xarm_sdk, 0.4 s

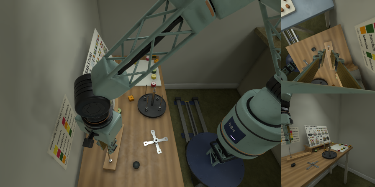R 849 -1 203, -2 -1 -100, 74 -67 -1, 24. Base. Camera 821 286 874, -20 -61 -77, -96 26 5
arm.set_servo_cartesian([849.3, -1.1, 202.6, -179.6, 0.9, 48.0])
arm.set_gripper_position(116)
base.move(0.0, 0.0, 0.0)

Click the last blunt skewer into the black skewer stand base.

arm.set_servo_cartesian([852.6, 1.4, 196.4, -180.0, -0.3, 47.2])
base.move(0.1, 0.1, 0.0)
